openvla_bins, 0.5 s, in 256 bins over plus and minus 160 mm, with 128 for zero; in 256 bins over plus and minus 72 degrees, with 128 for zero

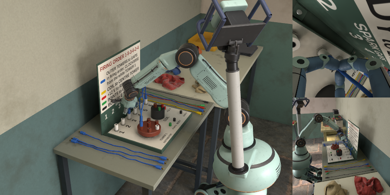R -108 60 1922, -11 43 90, 34 -83 44, 4, tips 0 -11 131, 3 1 133, -14 5 131. Base. Camera 1048, 0 -89 -47

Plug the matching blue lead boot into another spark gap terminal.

128 127 127 128 128 128 28 128 117 133 148 140 138 115 135 136 128 128 128
